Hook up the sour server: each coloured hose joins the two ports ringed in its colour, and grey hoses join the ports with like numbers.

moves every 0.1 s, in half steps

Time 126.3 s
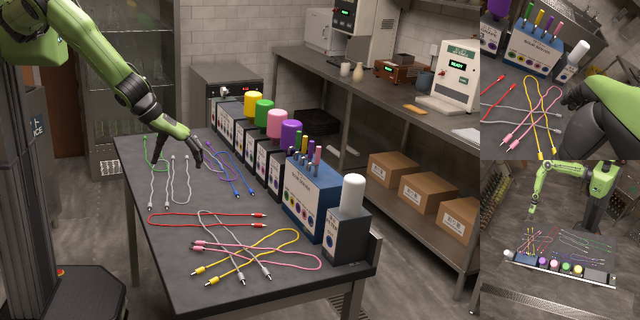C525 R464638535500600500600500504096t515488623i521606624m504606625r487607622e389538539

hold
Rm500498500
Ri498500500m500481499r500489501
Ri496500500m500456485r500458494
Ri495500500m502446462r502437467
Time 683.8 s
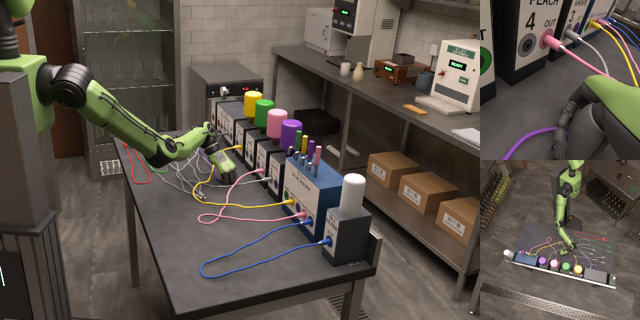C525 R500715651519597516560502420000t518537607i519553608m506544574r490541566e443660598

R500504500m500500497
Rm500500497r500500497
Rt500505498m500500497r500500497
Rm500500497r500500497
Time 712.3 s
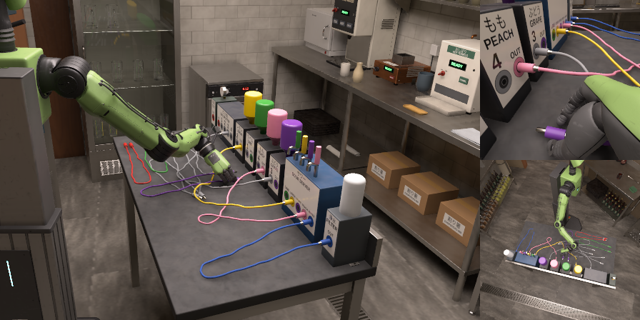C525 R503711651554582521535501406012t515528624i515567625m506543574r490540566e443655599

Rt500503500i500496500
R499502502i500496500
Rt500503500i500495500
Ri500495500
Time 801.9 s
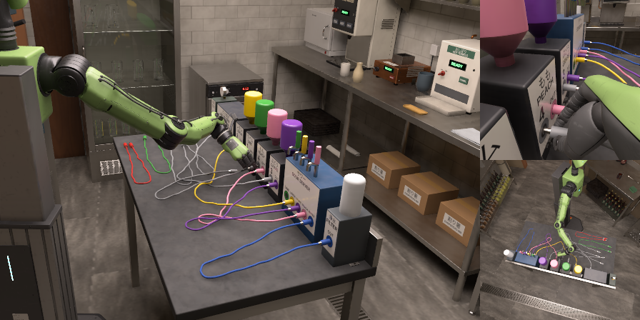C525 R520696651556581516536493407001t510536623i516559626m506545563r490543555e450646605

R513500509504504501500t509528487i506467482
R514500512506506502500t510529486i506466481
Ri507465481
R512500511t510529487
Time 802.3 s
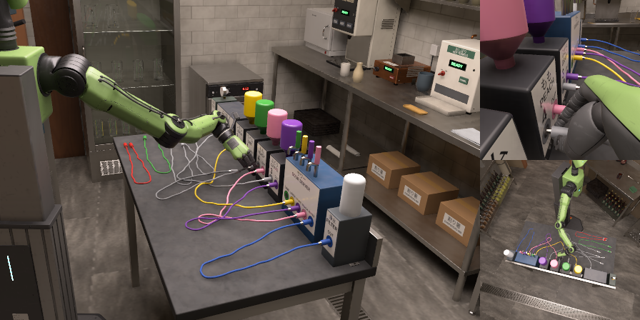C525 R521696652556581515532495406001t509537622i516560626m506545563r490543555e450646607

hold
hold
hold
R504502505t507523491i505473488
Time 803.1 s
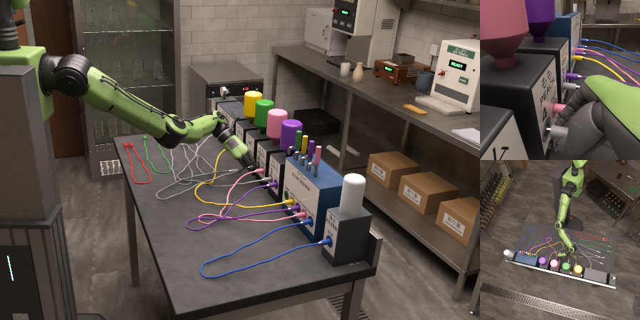C525 R520696652557581515533494406005t509534623i515563626m506545563r490543555e450646607

R486500493492486497500t500496500i500502500
R483498493489484498500t503495501i500504499m500498503r500498505
R481498492489482498500t505496501i500503499m500499504r500499505
R481500490488476497500t505497501i500501499m500499507r500499505
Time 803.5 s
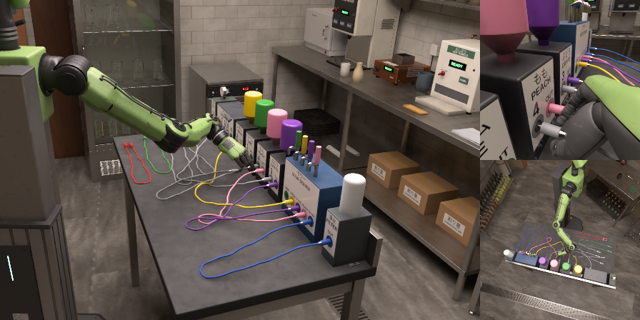C525 R516696651556581516545486412011t512529624i515567625m506544566r490541560e451647600

R481502490485472497500r500499506
R487502494489482498500i500499500
R495500497m500500502r500499504
R499500502500500500500m500500502
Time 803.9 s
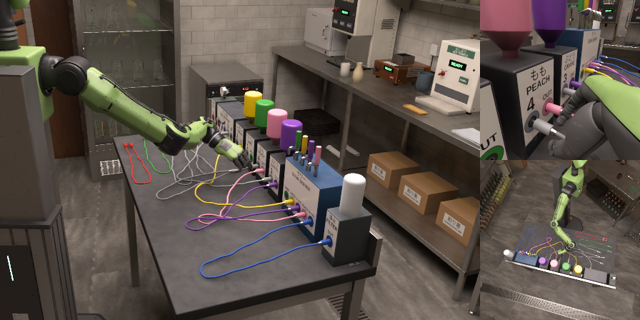C525 R514696649555581517554480418011t514528624i515566625m506543571r490540566e452646594

Rt501499500m500500502r500500501
Rm500500502
Rm500500502
Rt500503500i500496500m500500502
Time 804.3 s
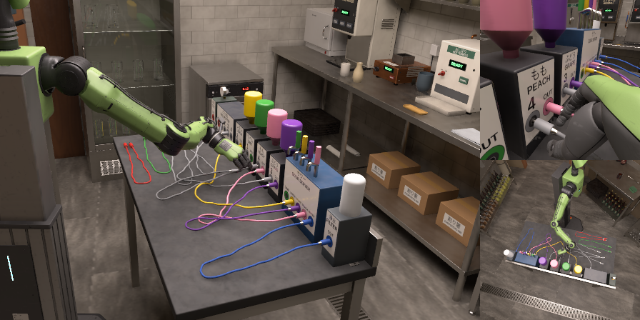C525 R514696650555581517554481418012t515528624i515566625m507543573r490540566e452646594

hold
Rt500503500i500495500
Rt500503500i500495500
Ri500495500
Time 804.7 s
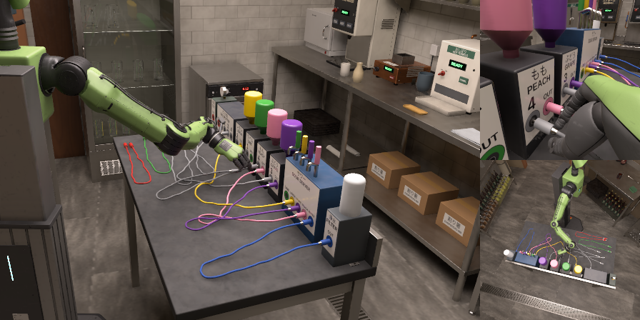C525 R514696650555582517554481418005t515532624i516560626m507543574r490540566e452646594

Rt500503500i501495500
Rt500503501i501495500
Rt500503501i501494500
Rt500504500i501494499
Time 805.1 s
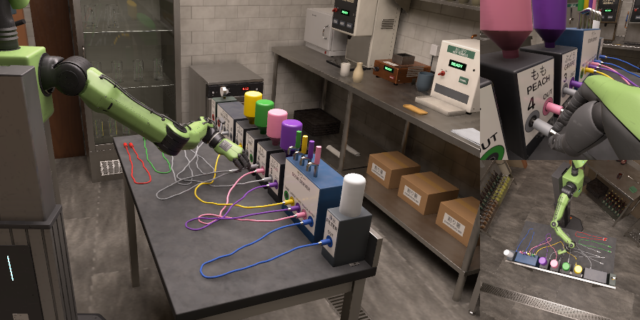C525 R514696650555581517554481418000t515534625i516556626m507543574r490540566e452646594

R500500500t500506499i500499499
Rt500507499
Rt501507498i501492498
Rt502517494i503479493m500500498r500500498
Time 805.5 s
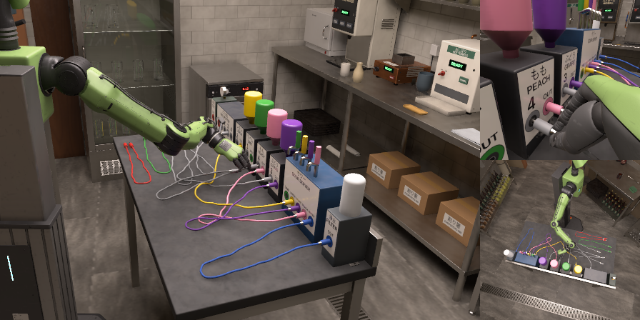C525 R514696650555581517554481418000t515537625i516556626m507543574r490540566e452646594

Rt504527487i506469485m500500497r500500497
Rt504530486i506469484m500500497r500500497
R502500501t503525490i505475489m500500497r500500497
R503500502t502519493i503480492m500500497r500500497
R505500503t502513496i503486495m500500497r500500497
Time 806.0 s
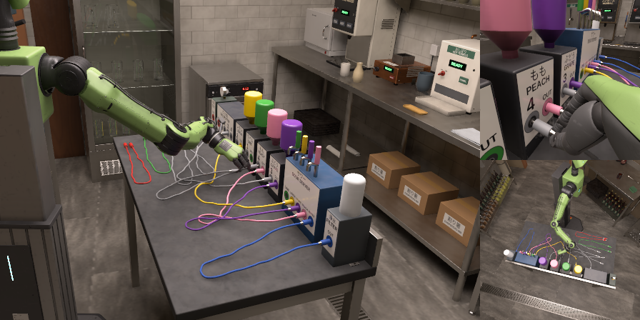C525 R514696649555582517554480418000t515536625i517554626m507543569r490540562e452646594

R510498507t501510497i501490497m500501498r500501499
R518498512502498501500m500501500
R522498517503498502500m500500502r500501501
R526500519506498502500
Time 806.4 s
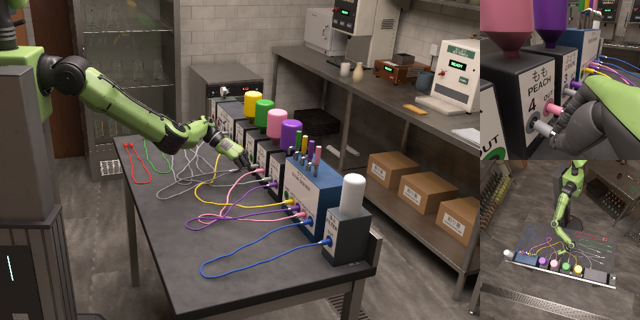C525 R515695650555582517554481418000t513535625i516553626m507544569r490541561e452646595

R529500517
R534500518
R535500516i502490497r500499501
hold
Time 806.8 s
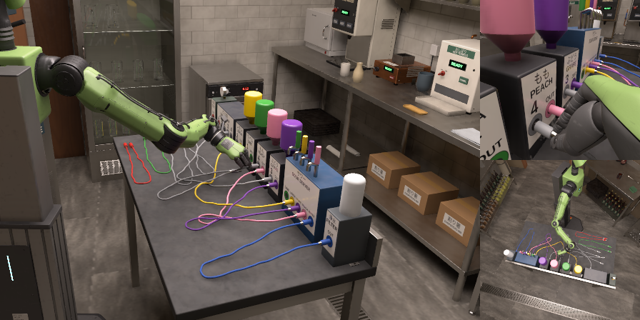C525 R516694650555582518553482417000t512535625i516554626m507544570r490541561e452646596

hold
hold
R515506510501496498500m500500501
R510506507t503506498i501496498m500500502r500500501
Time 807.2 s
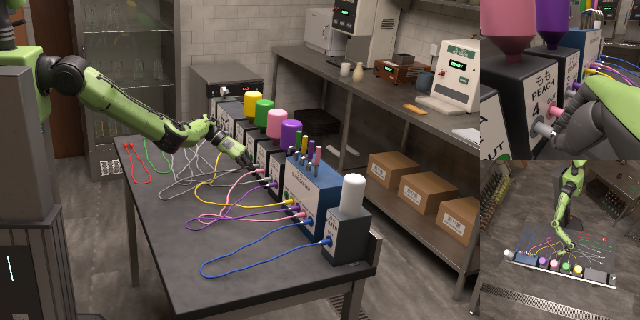C525 R517694650555582518554482418000t512535625i516554626m507544570r490540562e452646596

R502508504498498499500t503496500i500507500m500500503r500500503
R497506501t502490500i499515500m500500504r500500504
R493504500t501489500i499516499
R491498496498500499500i499514496
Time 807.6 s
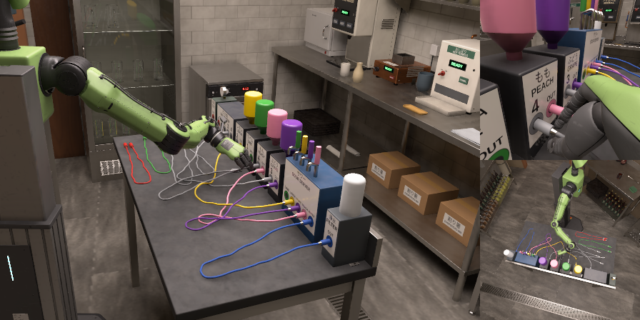C525 R516695650555582517554481418012t515527625i516565626m507543574r490540566e452646595

R484480494496500495500i499506498
R478462493496500492500i499501500
R472452488495498489500i500498501
R467452488496496488500
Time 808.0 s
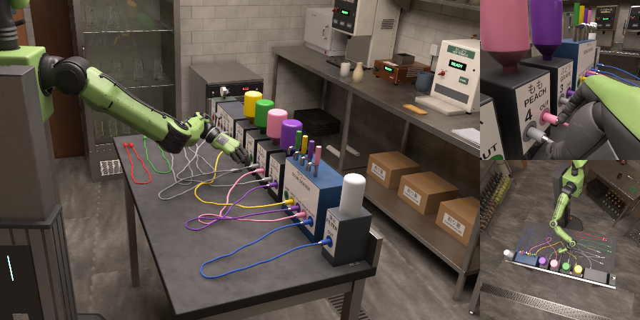C525 R511688649559579515553475419018t515524624i515571625m507543574r490540566e455644591

R466458490499492487500
R468470491499492490500
R480484494499494494500
hold
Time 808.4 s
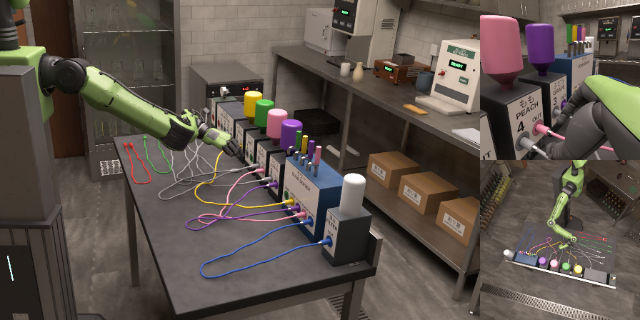C525 R505681647564574518556471422018t515524624i515569625m507543574r490540566e457639587

hold
hold
B500500501
R498498499 B500500511
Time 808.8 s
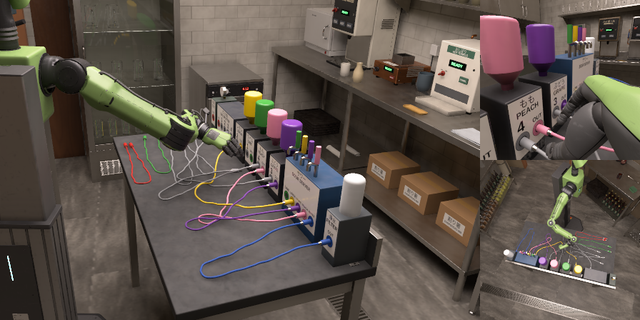C525 R505681647564575518556470422018t515524624i515569625m507543574r490540566e457639587

B500500529
R498498503 B500500543
B500500546
B500500536
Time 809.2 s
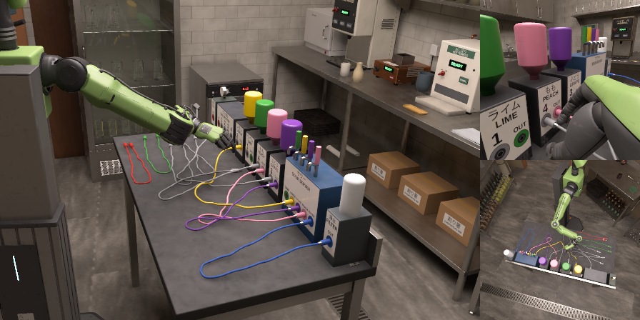C525 R495681664562575525564470429018t515524624i515569625m507543574r490540566e454639599

B500500518
R503500495
hold
hold
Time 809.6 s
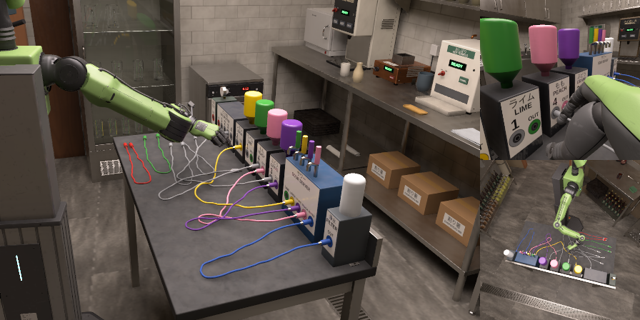C525 R492681669561574527566470431018t515524624i515569625m507543574r490540566e453639603

hold
hold
hold
hold
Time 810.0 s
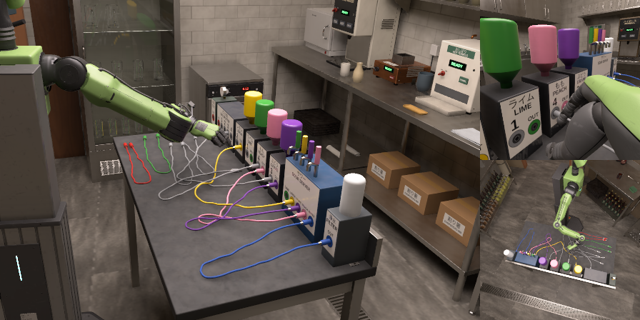C525 R492681669561574526566470431018t515524624i515569625m507543574r490540566e453639602

R501508498506506502500
R501518496511512502500
R499526494514518504500
R500532493516524506500
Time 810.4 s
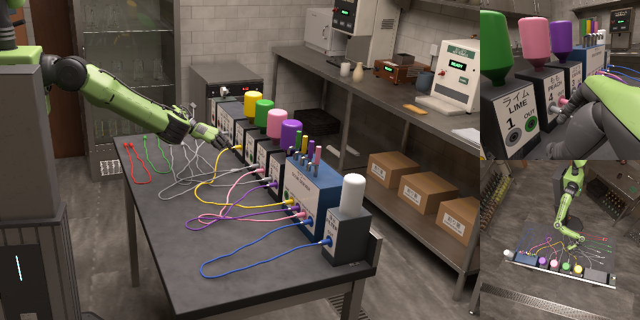C525 R493685668562574526560476424018t515524624i515569625m507543574r490540566e451642603

R499536494517526507500
R498540496514526507500
R495542497511526509500
R494538498506524509500
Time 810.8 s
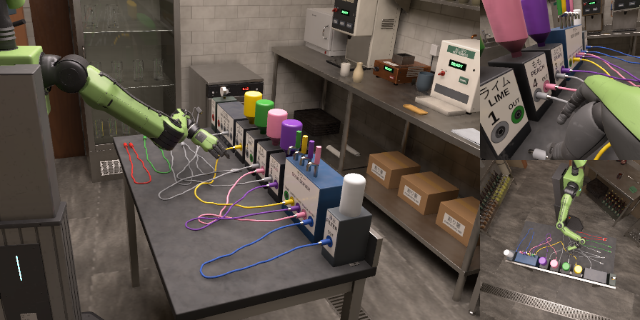C525 R492693667563575522545488411018t515524624i515569625m507543574r490540566e446649608

R493532500502518508500
R494524501499512509500
R494514501
R497504501499502502500
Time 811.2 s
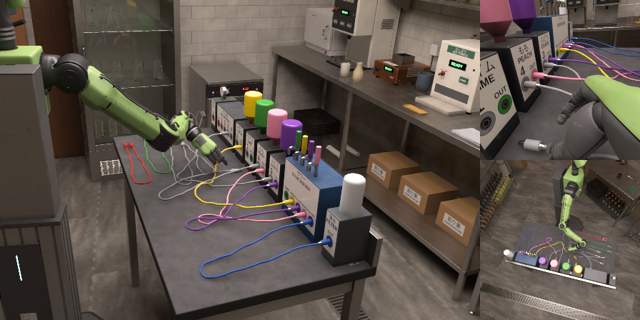C525 R491699667560578516536491407018t515524624i515569625m507543574r490540566e442652612

hold
hold
R514496507502502501500
R532492514
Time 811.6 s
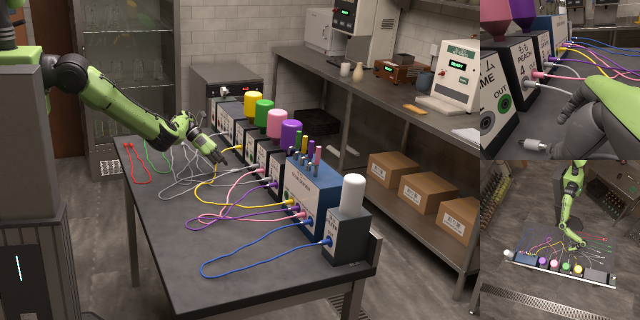C525 R492699667560578515535491407018t515524624i515569625m507543574r490540566e442652613

R544492517501504503500
R547498517501506506500
R533514512504504505500
R518530505504500505500
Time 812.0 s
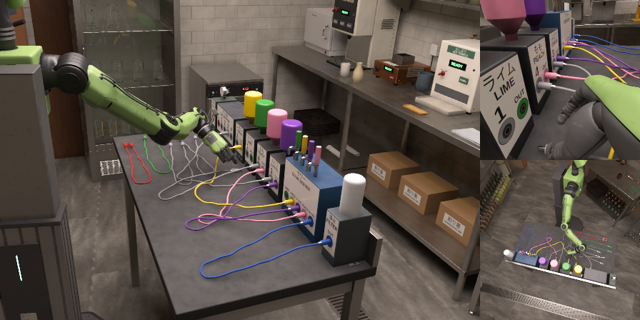C525 R501698670558580514533493406018t515524624i515569625m507543574r490540566e441649620

R507536500504498505500
R503534499505498503500
R500532500503498502500
R500528500503498502500
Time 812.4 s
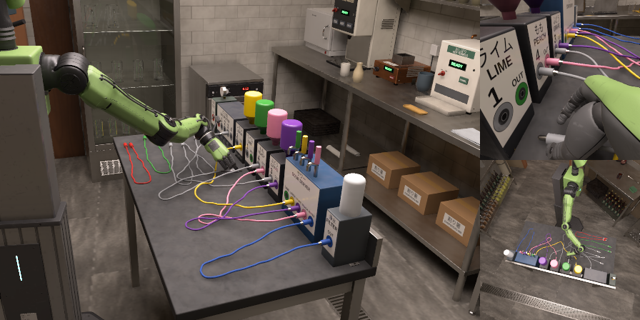C525 R502707670555581518534498406018t515524624i515569625m507543574r490540566e439651621

R500522500503498502500
R500516500
R500508500
hold
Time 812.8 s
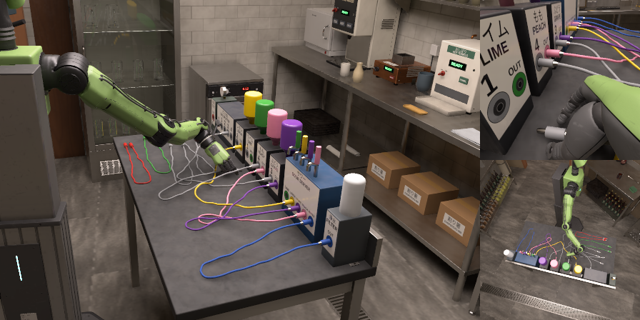C525 R502710670554582520535500406017t515524624i515569625m507543574r490540566e438651621

hold
Rt500505500i500496500
hold
Ri500496500
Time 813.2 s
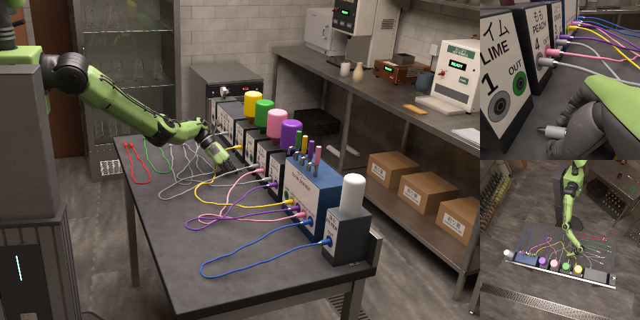C525 R502711671554582520535500406013t516527625i515567625m507543574r490540566e438651621

Rt499505500i500496500
Ri500496500
Rt499505500i500496500
Rt499505500i501496500
